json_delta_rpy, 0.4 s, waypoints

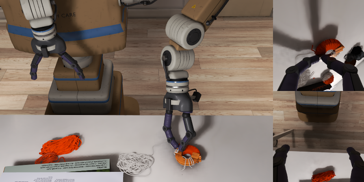R 283 15 104, 0 0 -100, 0 100 0, 126, tips 0 -74 146, 0 74 147. L 478 369 28, 59 2 -81, 60 66 46, 4, tips 0 15 145, 0 -5 144. Camera 900 279 660, -70 -3 -71, -2 100 -2

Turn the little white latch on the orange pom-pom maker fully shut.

{"right": {"position": {"x": 0.1, "y": 0.1, "z": -0.1}, "rotation": {"roll": 0.1, "pitch": 0.0, "yaw": 0.0}}, "left": {"position": {"x": -2.7, "y": -2.1, "z": -1.7}, "rotation": {"roll": 3.9, "pitch": -3.5, "yaw": 9.9}, "grip": 0.00, "thumb": {"thumb_x": 0.0, "thumb_y": -15.9, "thumb_z": -7.6}, "index": {"index_x": 0.0, "index_y": 19.1, "index_z": -10.9}}}
